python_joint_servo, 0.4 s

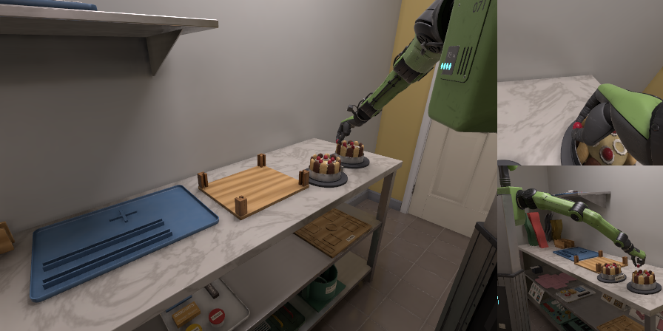R joints -49 71 40 15 147, 162 -802 943, 37 7 -93, 17 -99 0, 4, tips 15 33 124, 16 61 125, 6 44 68, -10 42 60. Torso joints 840. Base. Camera 351 447 1323, 19 -90 -39, -98 -20 -3
arm.servo_j([-0.860, 1.246, 0.704, 0.260, 2.566])
arm.gripper.move(0.004)
arm.move_thumb(0.015, 0.033, 0.124)
arm.move_index(0.016, 0.061, 0.125)
arm.move_middle(0.006, 0.044, 0.068)
arm.move_ring(-0.010, 0.042, 0.060)
torso.move(0.840)
base.move(0.000, 0.000, 0.000)

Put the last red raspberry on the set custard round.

arm.servo_j([-0.862, 1.247, 0.708, 0.257, 2.567])
arm.gripper.move(0.000)
arm.move_thumb(0.016, 0.040, 0.123)
arm.move_index(0.017, 0.054, 0.124)
arm.move_middle(0.006, 0.044, 0.067)
base.move(0.000, 0.000, -0.098)
